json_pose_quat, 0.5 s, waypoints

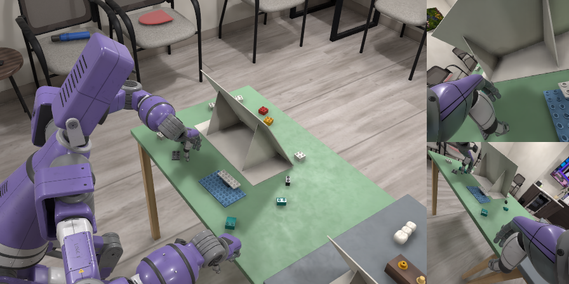R 447 -358 831, 0 0 -100, 77 64 0, 36, tips 15 21 124, 24 73 126, 6 72 125, -10 40 66. L 510 177 774, 1 0 -100, -69 -73 0, 54, tips 15 -12 124, 24 -81 125, 6 -82 125, -10 -40 66. Base. Camera 196 -1059 1913, 23 72 -65, 95 -31 -1
{"right": {"position": [0.447, -0.358, 0.831], "rotation": [0.000, -0.422, -0.907, 0.001], "gripper": 0.036, "thumb": [0.015, 0.021, 0.124], "index": [0.024, 0.073, 0.126], "middle": [0.006, 0.072, 0.125], "ring": [-0.010, 0.040, 0.066]}, "left": {"position": [0.510, 0.177, 0.774], "rotation": [0.001, -0.930, 0.369, -0.003], "gripper": 0.054, "thumb": [0.015, -0.012, 0.124], "index": [0.024, -0.081, 0.125], "middle": [0.006, -0.082, 0.125], "ring": [-0.010, -0.040, 0.066]}, "base": [0.000, 0.000, 0.000]}

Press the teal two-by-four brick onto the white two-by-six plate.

{"right": {"rotation": [0.000, -0.422, -0.906, 0.002], "gripper": 0.037, "middle": [0.006, 0.073, 0.125], "ring": [-0.010, 0.041, 0.065]}, "left": {"position": [0.532, 0.300, 0.767], "rotation": [0.002, -0.979, 0.206, -0.001], "gripper": 0.052, "thumb": [0.015, -0.013, 0.124], "middle": [0.006, -0.080, 0.125]}}
